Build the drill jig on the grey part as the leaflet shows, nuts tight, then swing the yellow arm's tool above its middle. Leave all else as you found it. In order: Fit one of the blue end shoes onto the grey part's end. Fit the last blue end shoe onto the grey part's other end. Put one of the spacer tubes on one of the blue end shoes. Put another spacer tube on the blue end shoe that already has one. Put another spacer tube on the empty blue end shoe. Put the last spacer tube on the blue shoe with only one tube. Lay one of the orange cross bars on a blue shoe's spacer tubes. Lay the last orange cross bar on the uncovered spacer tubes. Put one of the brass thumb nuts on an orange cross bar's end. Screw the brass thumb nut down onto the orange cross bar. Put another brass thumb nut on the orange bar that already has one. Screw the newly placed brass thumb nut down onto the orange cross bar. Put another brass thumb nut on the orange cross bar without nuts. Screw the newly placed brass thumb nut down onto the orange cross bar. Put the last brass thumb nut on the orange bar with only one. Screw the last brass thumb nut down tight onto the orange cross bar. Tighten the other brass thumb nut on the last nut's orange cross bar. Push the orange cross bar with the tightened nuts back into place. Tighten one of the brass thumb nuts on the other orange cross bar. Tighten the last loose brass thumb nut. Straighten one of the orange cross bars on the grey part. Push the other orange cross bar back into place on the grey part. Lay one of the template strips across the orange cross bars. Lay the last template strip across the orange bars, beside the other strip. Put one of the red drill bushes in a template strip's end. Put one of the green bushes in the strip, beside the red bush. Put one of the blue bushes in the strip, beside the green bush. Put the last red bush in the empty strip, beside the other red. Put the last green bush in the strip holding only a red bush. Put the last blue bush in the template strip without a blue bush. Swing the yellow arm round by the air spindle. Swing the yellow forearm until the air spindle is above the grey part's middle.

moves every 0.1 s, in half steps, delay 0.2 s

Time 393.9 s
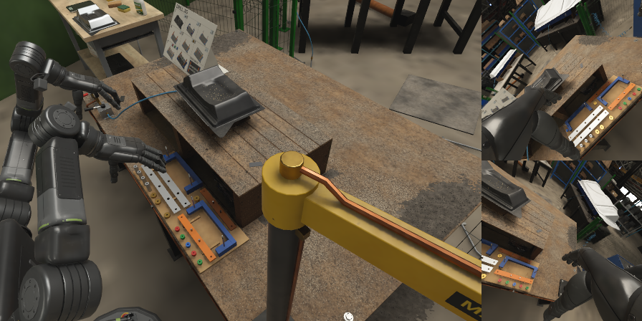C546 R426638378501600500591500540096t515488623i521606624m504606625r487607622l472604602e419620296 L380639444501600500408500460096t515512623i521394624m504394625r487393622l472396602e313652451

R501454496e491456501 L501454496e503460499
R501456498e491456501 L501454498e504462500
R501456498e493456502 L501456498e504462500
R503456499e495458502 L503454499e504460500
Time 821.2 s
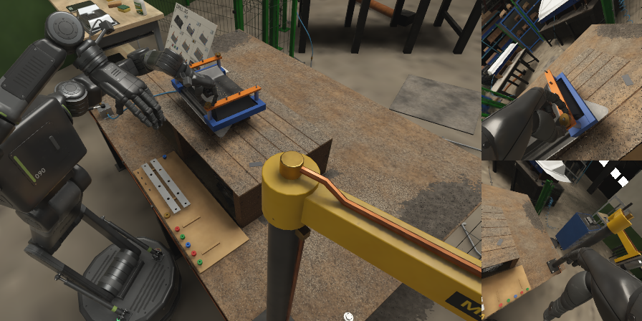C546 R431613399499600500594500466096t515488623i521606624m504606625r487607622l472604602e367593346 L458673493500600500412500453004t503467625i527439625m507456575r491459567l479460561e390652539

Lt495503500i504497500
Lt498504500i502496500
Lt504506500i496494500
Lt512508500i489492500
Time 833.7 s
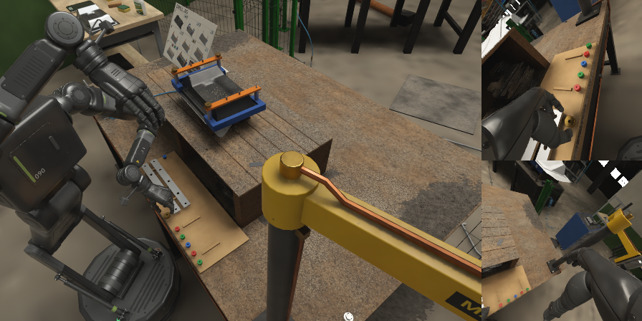C546 R431613399499600500594500466096t515488623i521606624m504606625r487607622l472604602e367593346 L407762431500600500402500517023t515480624i516427625m506457574r491460566l479461560e391700513

hold
L500498500
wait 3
L501510498
L501522498
L501528498
L498526499
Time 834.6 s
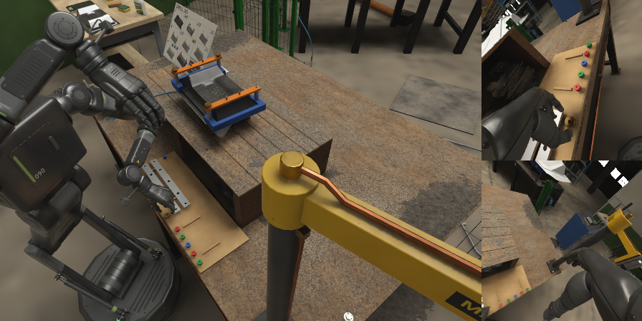C546 R431613399499600500594500466096t515488623i521606624m504606625r487607622l472604602e367593346 L407764431500600500402500517023t515480624i516427625m506457574r491460566l479461560e390701513

L498518499
hold
hold
hold
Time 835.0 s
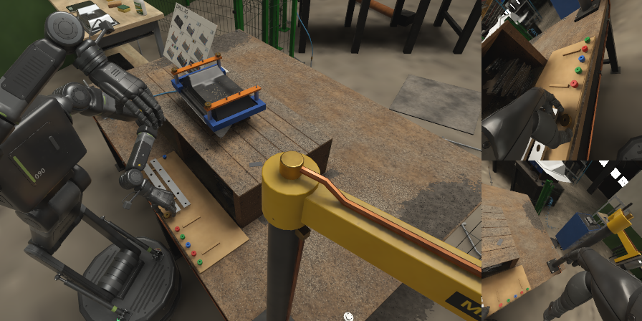C546 R431613399499600500594500466096t515488623i521606624m504606625r487607622l472604602e367593346 L407768431500600500402500517023t515480624i516427625m506457574r491460566l479461560e389702513

Lt500494500i500504500
hold
Lt500495500
Lt500496500i499503500
Lt500496500i499503500
Lt500495500i500504500
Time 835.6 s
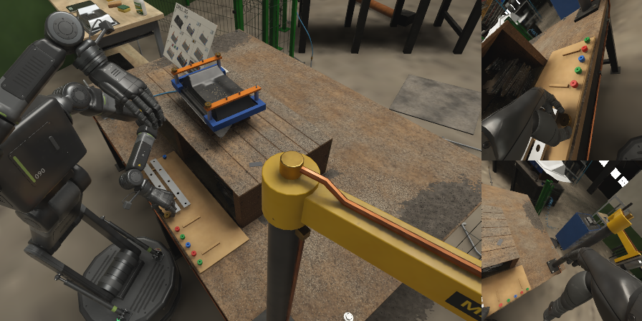C546 R431613399499600500594500466096t515488623i521606624m504606625r487607622l472604602e367593346 L407768431500600500402500517014t515473625i515431625m506457574r491460566l479461560e389702513

Lt499500500i500504500
Lt500498499i500502499
Lt501493498i501506499m500500498r499500498l500500499
Lt501488497i501509498m500500497r499500497l501500497
Li501510498m500500497r500500497
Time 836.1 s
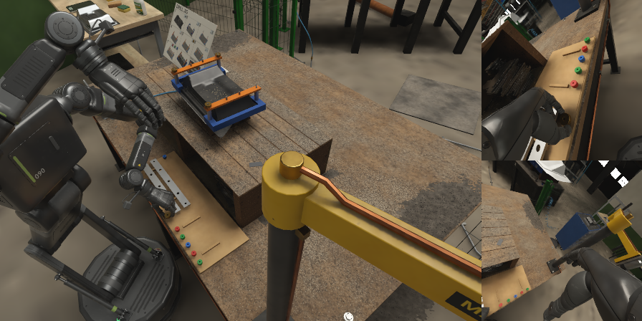C546 R431613399499600500594500466096t515488623i521606624m504606625r487607622l472604602e367593346 L407768431500600500402500517013t515472624i515433625m506457574r491460566l479461560e389702513

Lt501489497i501511497m500500497r500500497l501499497
Lt501489497m500500497r500500497
Lt500491498i501509498m500500497r500500497l500500498
Lt500495499i501506499m500500497r500500497l500500498
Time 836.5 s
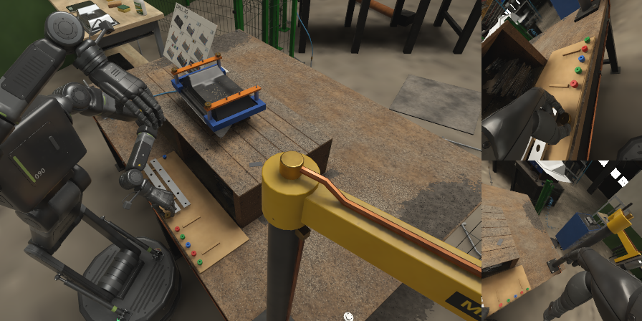C546 R431613399499600500594500466096t515488623i521606624m504606625r487607622l472604602e367593346 L407768431500600500402500517010t515470624i515433625m506457570r490460562l479460556e389702513

L498496499t500496499i501504499m500500497r500499498
L499490497m500499498l500499499
L499484497r500498500
L499478497m500500501
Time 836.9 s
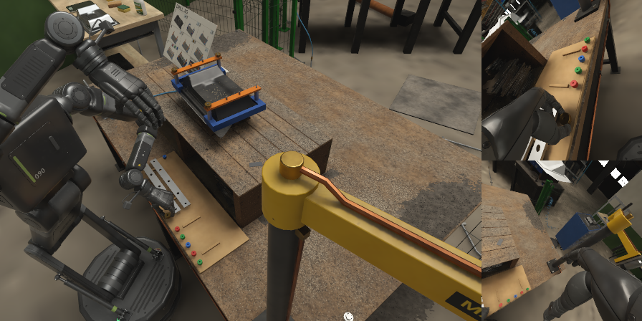C546 R431613399499600500594500466096t515488623i521606624m504606625r487607622l472604602e367593346 L407768431500600500402500517011t515471624i515433625m506456566r490459559l479460554e389702513

L500470500
L511458506
L521442512e519468518
L541428522e526450529
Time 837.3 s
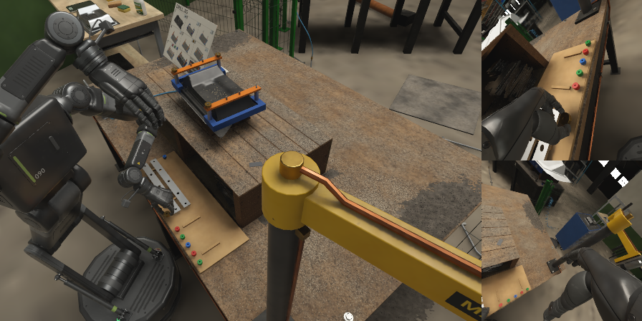C546 R431613399499600500594500466096t515488623i521606624m504606625r487607622l472604602e367593346 L407763431500600500402500518012t515471624i515433625m506456567r490458559l479460553e390700514

L557420530500498500500e525440537
L570416537t500494499i500506499e521432542
L569418539500498500500t501494499e516430542
L570416541
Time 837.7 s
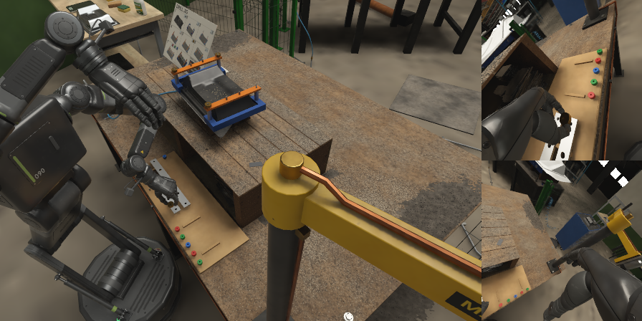C546 R431613399500600500594500466096t515488623i521606624m504606625r487607622l472604602e367593346 L417749437500600500401500517011t515471624i515433625m506456567r490458559l479460553e395689520

L568414540500498500500t501495499
L567414538
L563412536500496500500
L561408536501496498500
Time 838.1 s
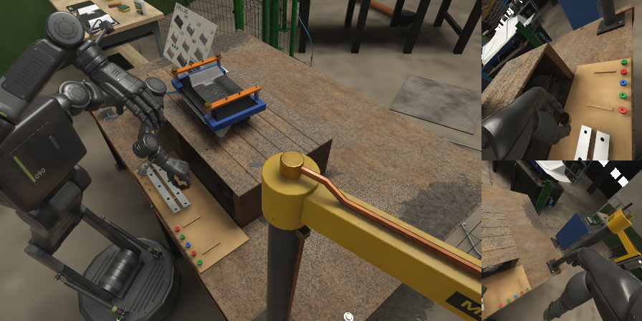C546 R431613399499600500594500466096t515488623i521606624m504606625r487607622l472604602e367593346 L431732445500600500401500516011t516470624i515433625m506456567r490458559l479460553e397675528

L558406534501496498500
L558408534500494500500
L561408538500490500500
L564412541500486500500
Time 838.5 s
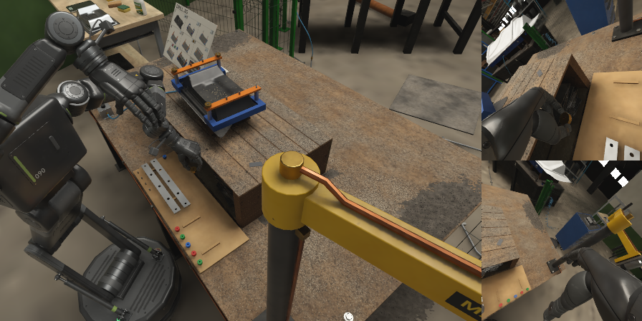C546 R431613399499600500594500466096t515488623i521606624m504606625r487607622l472604602e367593346 L444714452500600500401500513011t516470624i515433625m506456567r490458559l479460553e396665532

L565416543500484500500
L569422545500482500500
L572426548501480498500e513478494
L573432555501478498500t499495499m500500499
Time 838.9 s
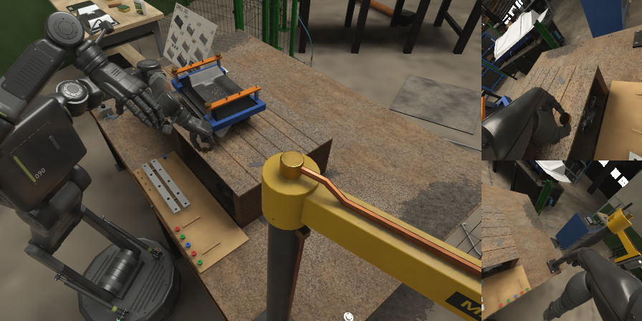C546 R431613399499600500594500466096t515488623i521606624m504606625r487607622l472604602e367593346 L457697461500600500400500503011t516470624i515433625m506456567r490458559l479460553e398660532

L571438561503476499500
L573440568500474500500
L570442571500474500500
L566446576501476498500t500493498i501508498r499500499
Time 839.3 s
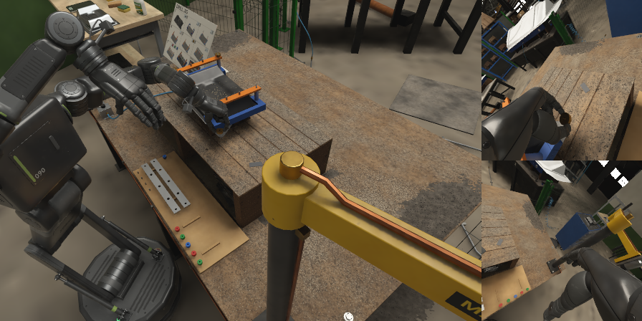C546 R432613399499600500594500466096t515488623i521606624m504606625r487607622l472604602e367593346 L473684473500600500401500487011t515471625i515433625m506456566r490458559l479460553e402657529

L562450579503476499500t500492498m500499499r499500498l500499499
L560452584503474499500t501490497i502510497m500499498r500499498l500499498
L556456585501474498500t501489497i502511497m500499498r500499498
L554458591501474498500
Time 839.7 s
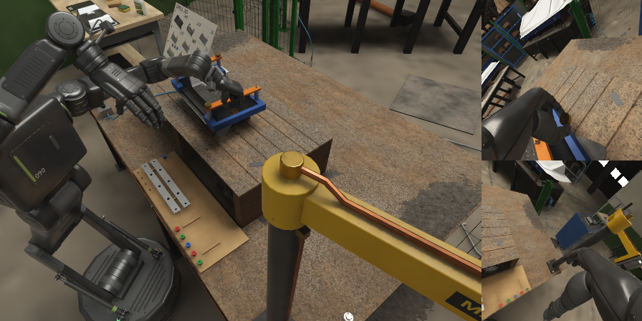C546 R432613399499600500594500466096t515488623i521606624m504606625r487607622l472604602e367593346 L487674489499600500405499470011t515471624i515433625m506456565r490458558l478459553e406654526

L553460592501476498500m500500499r500500499e520472480
L552468594503476499500
L550476595503476497500
L539494574503480497500
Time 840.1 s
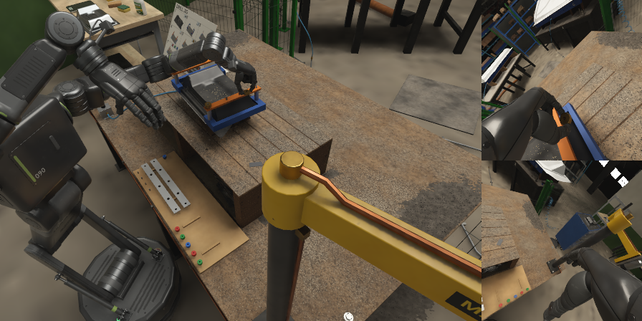C546 R432613399499600500594500466096t515488623i521606624m504606625r487607622l472604602e367594346 L499666507499600499411499454011t515470624i515434625m506455563r490457556l478459551e410649521

L524508550501486496500
L510508525
Lt501491498i501509498
Lt501495499i501505499
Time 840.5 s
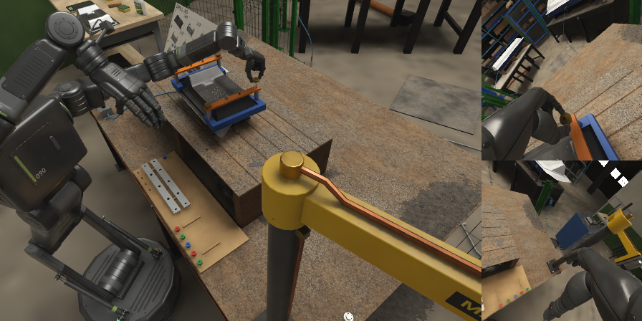C546 R432613399499600500594500466096t515488623i521606624m504606625r487607622l472604602e367593346 L506666521500600499418499443011t515470624i515434625m506455563r490457556l478459551e413647517

Lt500496499i500504499m500500501r500500501l500500501
Lm500500502r500501502
L499498497m500501503l501501502
Li501505499
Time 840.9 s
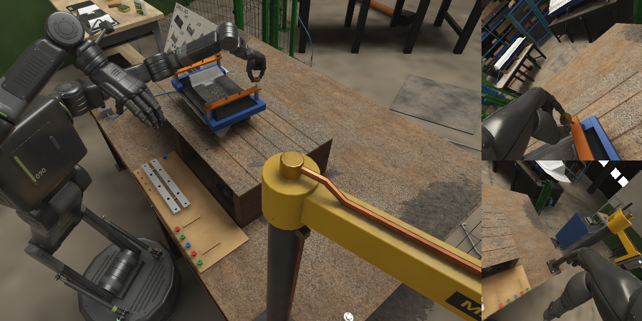C546 R431613399499600500594500466096t515488623i521606624m504606625r487607622l472604602e367593346 L506666522500600500418500443012t515471624i515433625m506455564r490457557l478459552e413647517

L496502499
L494506498501500503500
L494508498
L497508497
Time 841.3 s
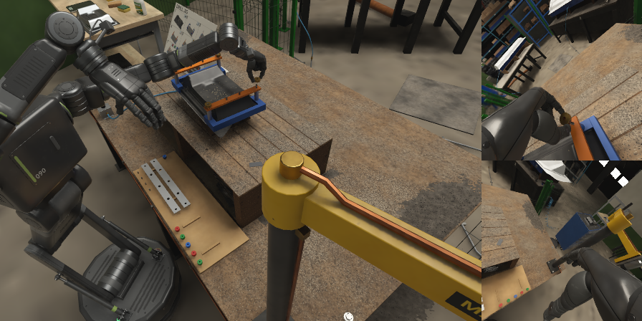C546 R432613399499600500594500466096t515488623i521606624m504606625r487607622l472604602e367594346 L506667522500600500418500443011t515471624i515433625m506456566r490458558l479460553e413648517

L496508499
L496508499
L496508499
L496508499
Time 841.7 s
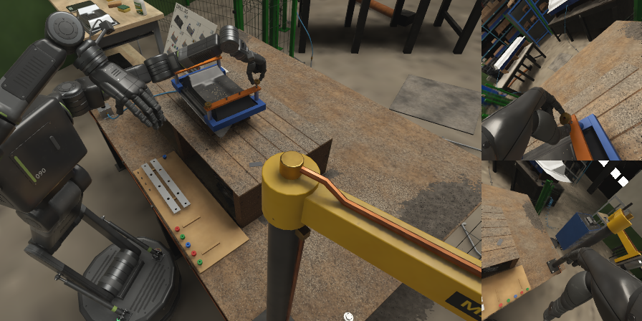C546 R432613399499600500594500466096t515488623i521606624m504606625r487607622l472604602e367594346 L506670522499600500418500443011t515471624i515433625m506456566r490458558l479460553e412649518

L496508499
L496508499
hold
L498500499
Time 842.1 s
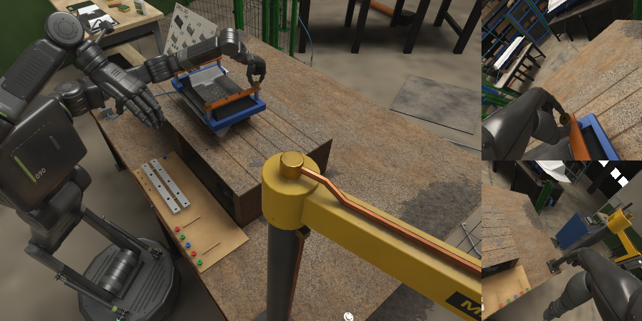C546 R431613399499600500594500466096t515488623i521606624m504606625r487607622l472604602e367594346 L506672522499600500418500443011t515471624i515433625m506456566r490458558l479460553e412650518

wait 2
Lt502494499m500500501r500500501
Lt500498499i500502499l500500501
Lt500504500i500496500m500500502r500500502l500500502
Lt500504500i500495500m500500503
Lm500500503r500501502l501501502
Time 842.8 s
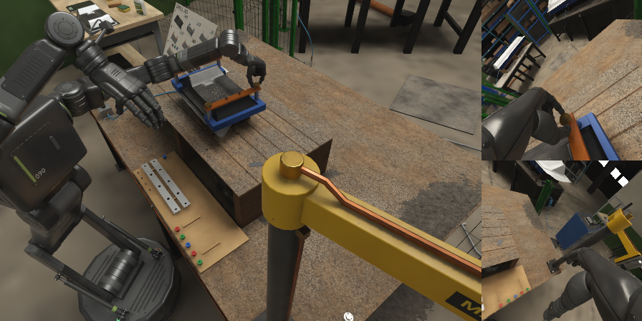C546 R431613399499600500594500466096t515488623i521606624m504606625r487607622l472604602e367594346 L506673522499600500418500443013t515472624i515433625m506456567r490458559l478460554e412650518

Lt501502500i499498500r500501502
Lt502501500m500500502r500500502l500500502
L494496498t501499500i499501500r500500502
Lt501496500i500504500m500500502
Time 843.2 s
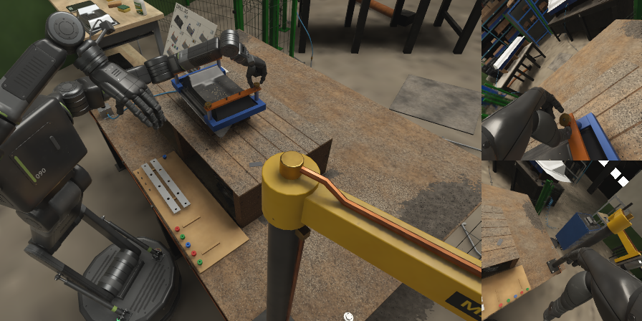C546 R432613399499600500594500466096t515488623i521606624m504606625r487607622l472604602e367594346 L506673522499600500418500443019t516476624i515428625m506457570r490459562l479460557e412650518

Lt500492499i501508499l501500501
Lt500491499i501510499r500500501
Lt498493499i501508499
Lt497494499m500499501
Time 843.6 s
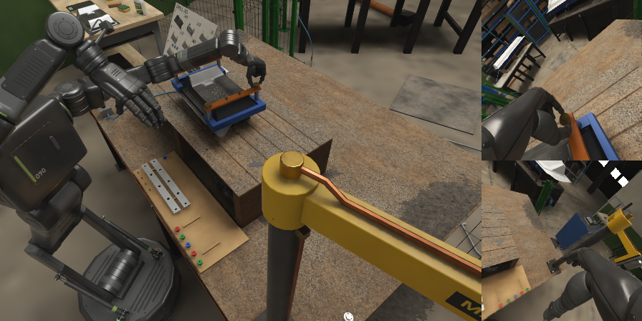C546 R431613399499600500594500466096t515488623i521606624m504606625r487607622l472604602e367593346 L506673522499600500418500443012t516471624i515433625m506457572r490459564l479460558e412650518

Lt496493499i503507499
Lt495493499i505507499
Lt494492498i506508498l500500501
Lt494491499i506509498
Lt495490499i505509498
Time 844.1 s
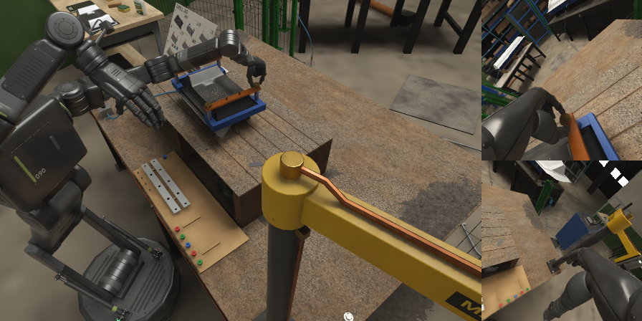C546 R432613399499600500594500466096t515488623i521606624m504606625r487607622l472604602e367594346 L506673522499600500418500443010t511470625i519434625m506456573r490459564l479460558e412650518

Lt497490499i504509498
Lt498491499i502509498
Lt496499500i503502500
Lt494502500i504499500m500500501r500500501
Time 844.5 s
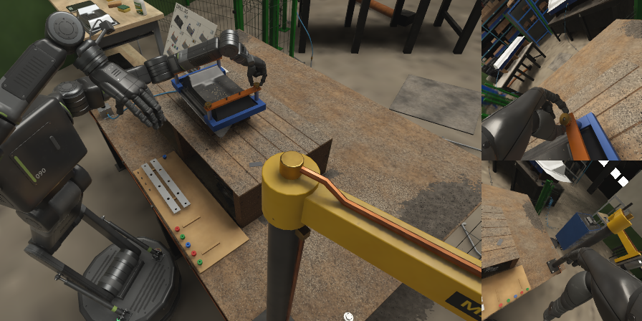C546 R432613399499600500594500466096t515488623i521606624m504606625r487607622l472604602e367594346 L506673522499600500418500443003t503465624i528439625m506456573r490459565l479460559e412650518

Lt496503500i504497500
Lt501506500i499494500
Lt509508500i491492500
Lt515508500i485492500
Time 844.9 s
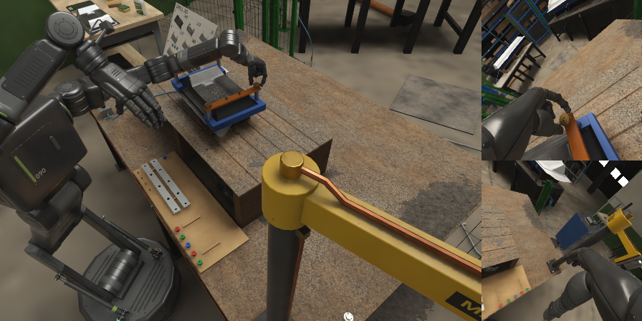C546 R432613399499600500594500466096t515488623i521606624m504606625r487607622l472604602e367594346 L506673522499600500418500443005t497467625i532438625m506456574r490459565l479460559e412650518

Lt515506499i486495500
Lt510500499i492501500
Lt504495499i497506499
Lt501491499i500509499
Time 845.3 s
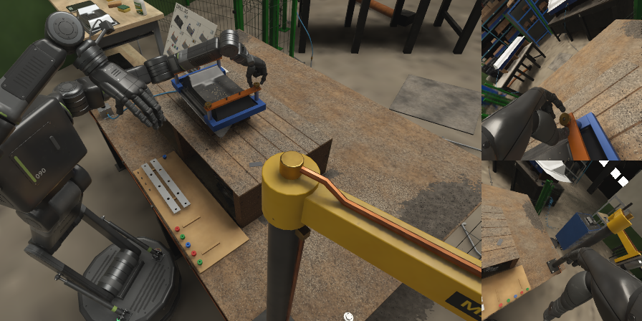C546 R432613399499600500594500466096t515488623i521606624m504606625r487607622l472604602e367594346 L506673522499600500418500443018t514475624i516429625m506456574r490459565l479460559e412650518

Lt499492499i501508499
Lt498494499
Lt497494499i502506499
Lt496494499i504506499
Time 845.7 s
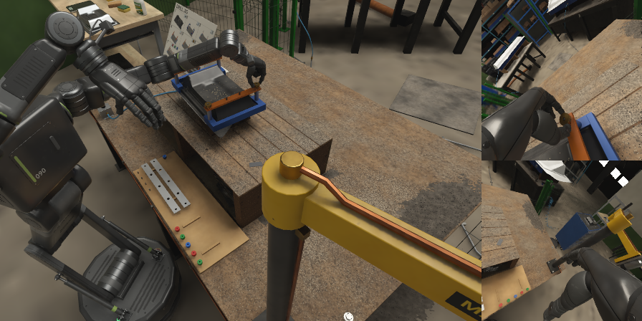C546 R431613399499600500594500466096t515488623i521606624m504606625r487607622l472604602e367594346 L506673522499600500418500443011t516471624i515434625m507456574r490459565l479460559e412650518

Lt494493499i506507499
Lt493492499i506508498
Lt494491499i506509498
Lt495490499i504509498
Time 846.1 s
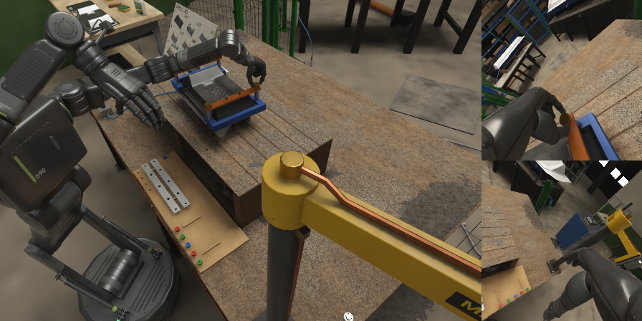C546 R431613399499600500594500466096t515488623i521606624m504606625r487607622l472604602e367594346 L506673522499600500418500443010t510470624i521435625m506456574r490459565l479460559e412650518

Lt497490499i502509498
Lt496497500i503503500
Lt495501500i504500500
Lt495503500i505498500
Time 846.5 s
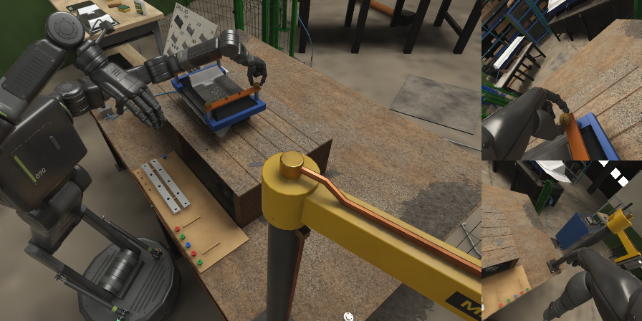C546 R432613399499600500594500466096t515488623i521606624m504606625r487607622l472604602e367594346 L506673522499600500418500443002t502465624i528439625m506456574r490459565l479460559e412650518

Lt498504500i501496500
Lt506507500i495493500
Lt514508500i487492500
Lt516507500i484494500
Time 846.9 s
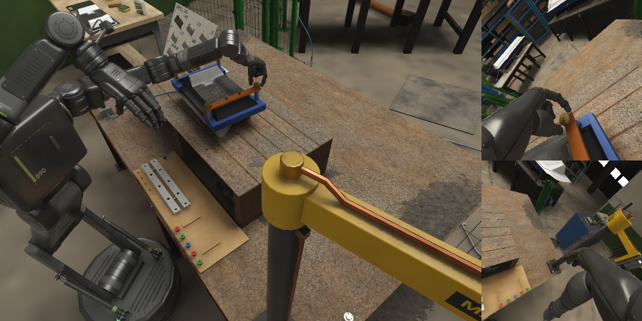C546 R431613399499600500594500466096t515488623i521606624m504606625r487607622l472604602e367594346 L506673522499600500418500443007t498468625i531436625m506456574r490459565l479460559e412650518

Lt512503499i489498500
Lt506497499i495503500
Lt502493499i500508499
Lt501491499i501509499
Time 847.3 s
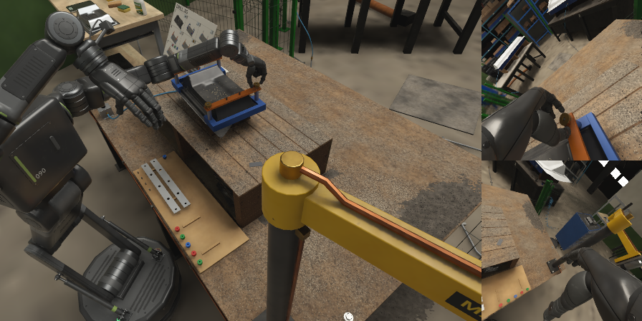C546 R432613399499600500594500466096t515488623i521606624m504606625r487607622l472604602e367594346 L506673522499600500418500443017t515475624i515430625m506456574r490459565l479460559e412650518

Lt499494499i501507499
Lt497494499i501506499
Lt496494499i503506499
Lt494493499i505506499
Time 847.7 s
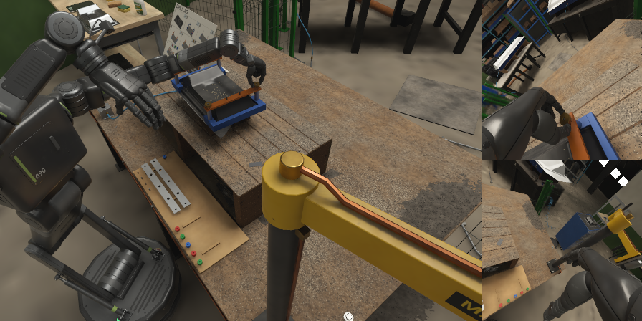C546 R431613399499600500594500466096t515488623i521606624m504606625r487607622l472604602e367594346 L506673522499600500418500443011t515471624i515434625m507456574r490459565l479460559e412650518

Lt493492499i506507498
Lt494491499i506508498
Lt495490499i505509498
Lt496490499i503509498
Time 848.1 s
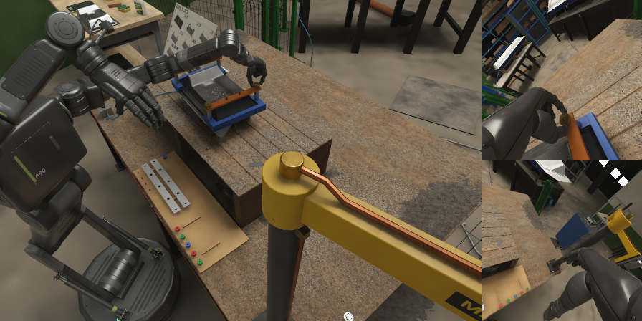C546 R432613399499600500594500466096t515488623i521606624m504606625r487607622l472604602e367594346 L506673522499600500418500443008t507469625i523436625m506456574r490459565l479460559e412650518

Li501509499
Lt495499500i503501500
Lt495503500i505498500
Lt496504500i503497500
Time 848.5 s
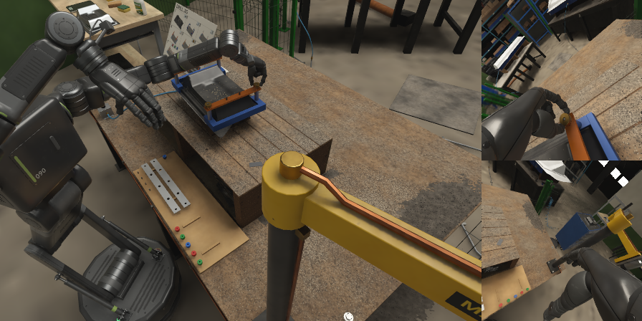C546 R432613399499600500594500466096t515488623i521606624m504606625r487607622l472604602e367594346 L506673522499600500418500443002t500464625i529440625m506456574r490459565l479460559e412650518

Lt503507500i498494500
Lt510508500i490492500
Lt516508500i485493500
Lt514504499i487497500
